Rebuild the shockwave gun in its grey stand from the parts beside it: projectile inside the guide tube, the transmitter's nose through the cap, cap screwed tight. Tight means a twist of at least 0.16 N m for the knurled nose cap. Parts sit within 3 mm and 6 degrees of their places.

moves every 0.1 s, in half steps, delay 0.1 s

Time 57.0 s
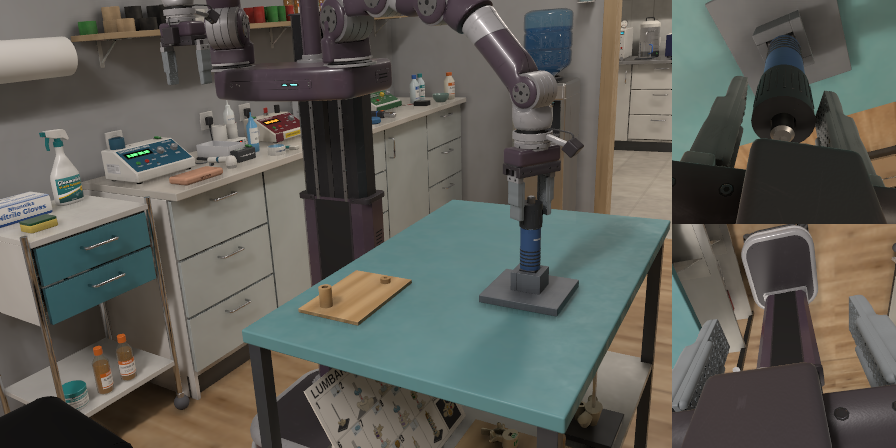C518 R412525616500600499416500554094e420422668 L583592535500600500591500540049e551492580

L498498504500500500490
L498498504500526500490
L498498504500570500490
L498498504500600500500
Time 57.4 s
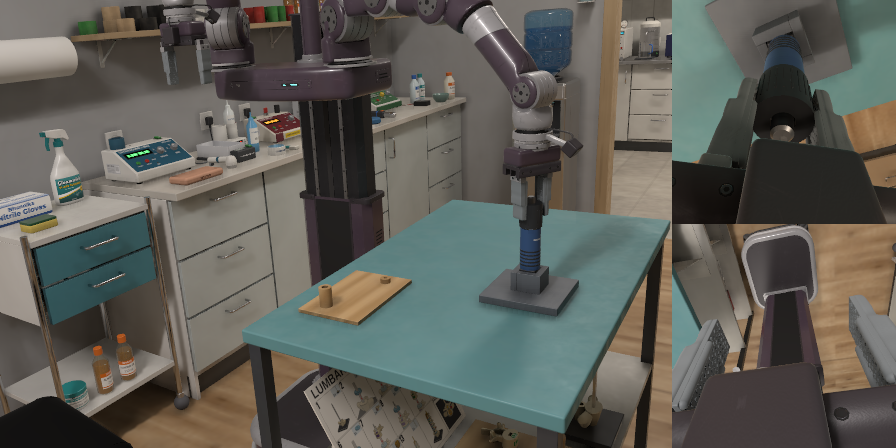C518 R412525616500600499416500554094e420422668 L583592535500600500594500534040e551492580

L498498504500608500500
L498498504500610500500
L498498504500610500500
L498498504502610501500
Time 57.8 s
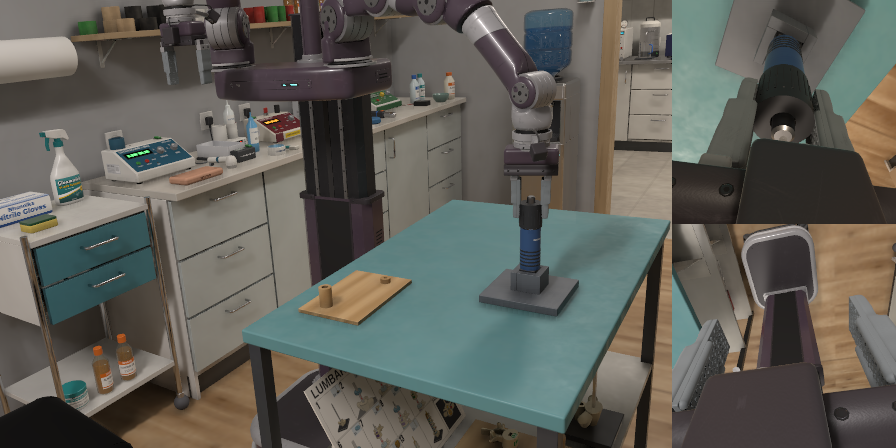C518 R412525616500600499416500554094e420422668 L583592535500600500590500457040e550492580

L498498504501610503500
L498498504501610503500
L498498504502610501500
L498498504502610501500
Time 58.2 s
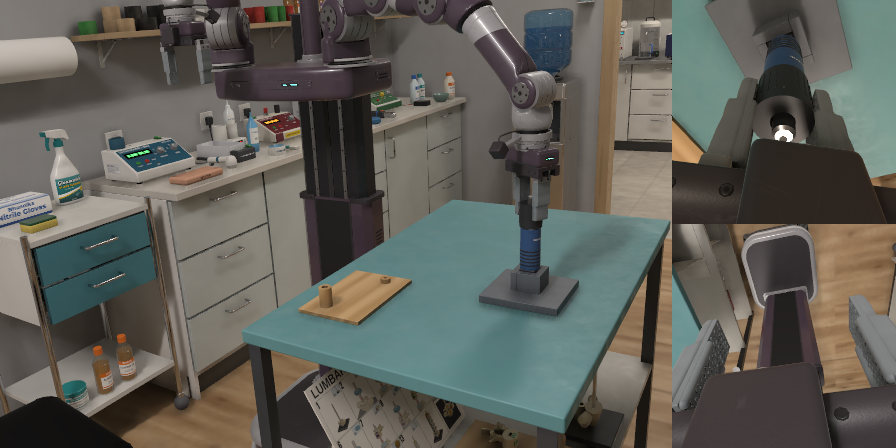C518 R412525616500600499416500554094e420422668 L583592535501600500519500402040e550492580

L498498504502612501500
L498498504502612501500
L498498504502610501500
L497498505502610501500
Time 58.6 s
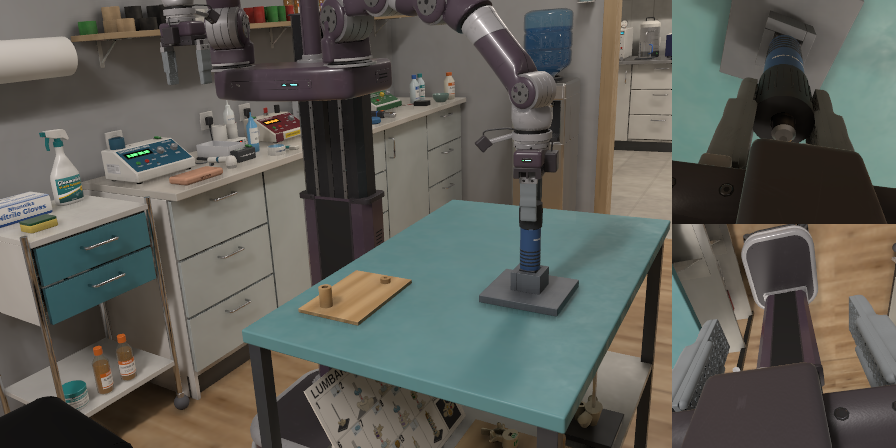C518 R412525616500600499416500554094e420422668 L583592535501600499448500415040e550492580

L497498505502610501500
L498498504502610501500
L498498504502610501500
L497498505502610501500
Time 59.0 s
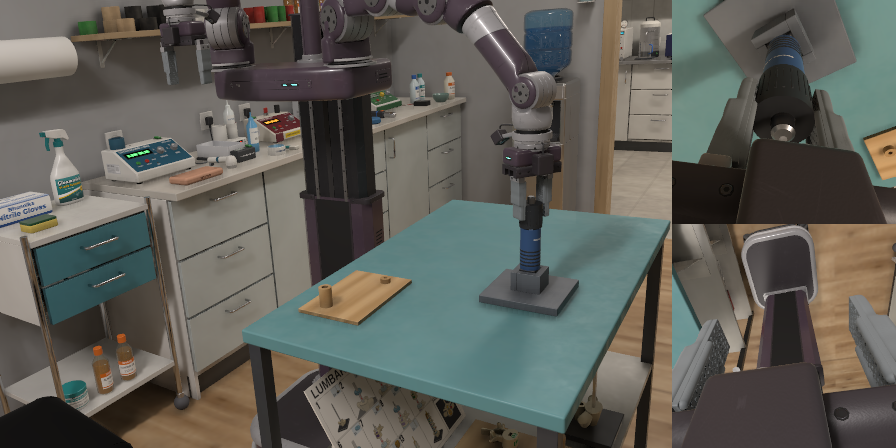C518 R412525616500600499416500554094e420422668 L583592535500600499400500492040e551492580

L497498505502610501500
L498498504502610501500
L498498504503610499500
L497498505501610498500
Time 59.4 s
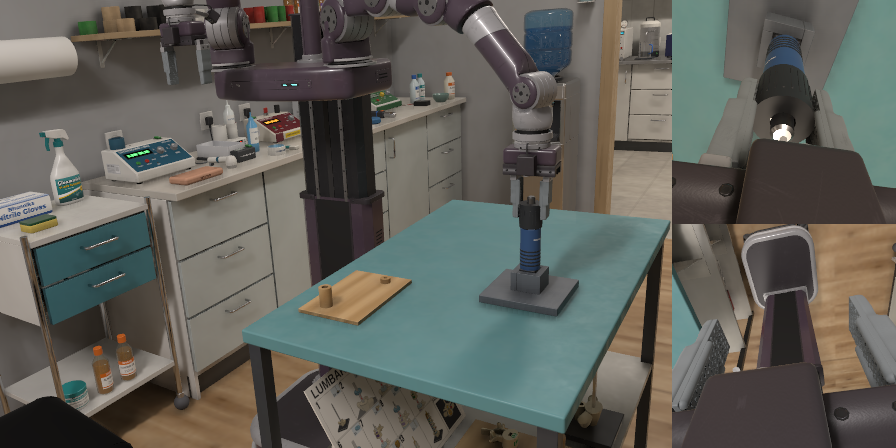C518 R412525616500600499416500554094e420422668 L583592535500600500427500568040e551492580

L499498506500610500500
L500498504502610501500
Re501502498 L498498504502610501500e503500495
L498498504500610500500
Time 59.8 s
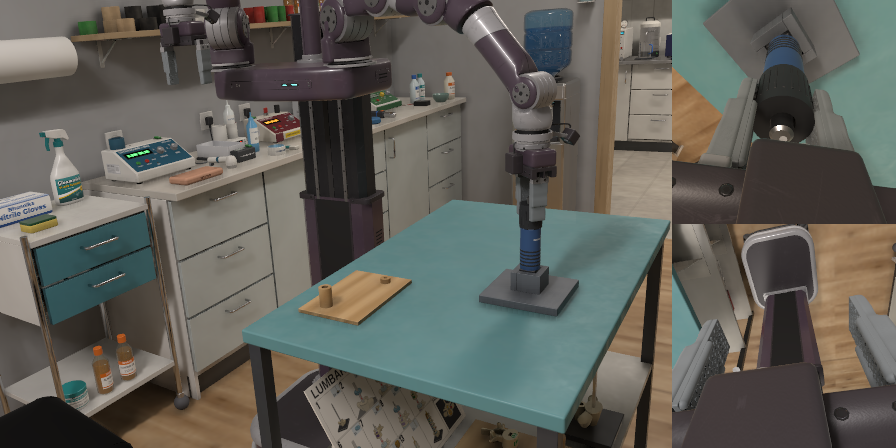C518 R412525616500600499416500554094e420422668 L583593535499600500491500600040e551492580

L498498504500610500500
L498498504500586500500
L498498504500542500500
hold
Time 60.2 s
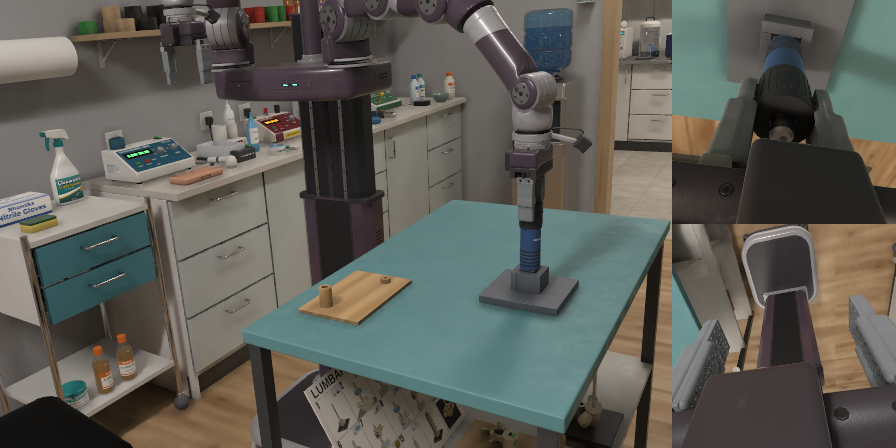C518 R412525616500600499416500554094e420422668 L583593535500600500562500578040e551491579

hold
L498498504500500500514
hold
hold
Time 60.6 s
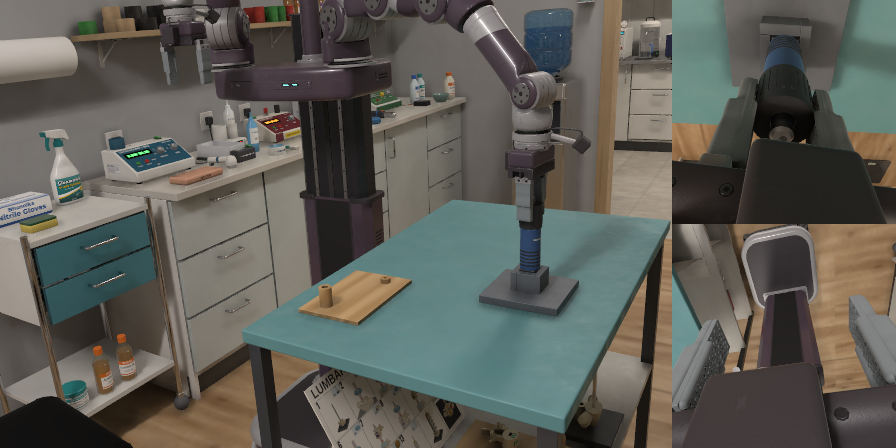C518 R412525616500600499416500554094e420422668 L583593535500600500566500575052e551491579

hold
L501496503500492500500
L501496503500458500500
L499496502500422500500
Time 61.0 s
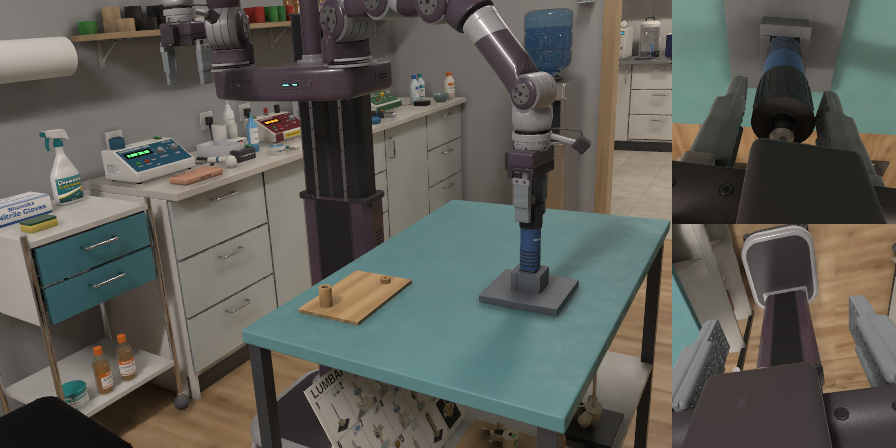C518 R412525616500600499416500554094e420422668 L583593535500600500564500577054e551491579

L498498504501406498500
L498498504501402498500
L498498504500402500500
L499496502498402499500
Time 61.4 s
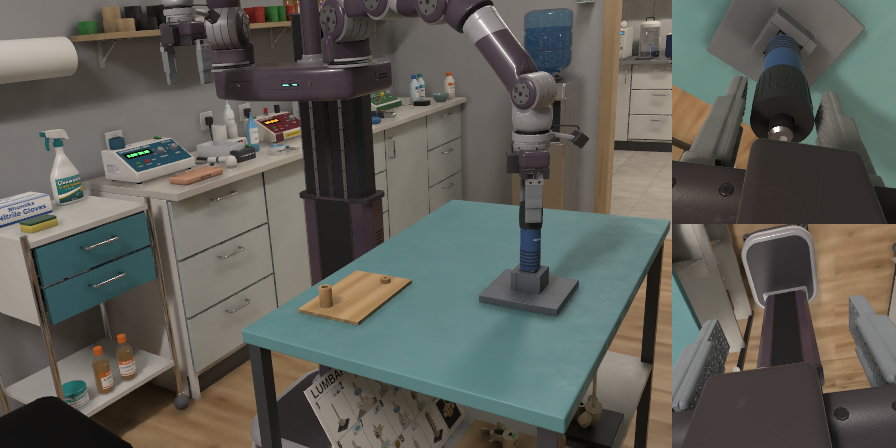C518 R412525616500600499416500554094e420422668 L583593535500600500495500600054e551492579

L499498502500402500500
L499498502500408500500
L500496504500442500500
L498496504
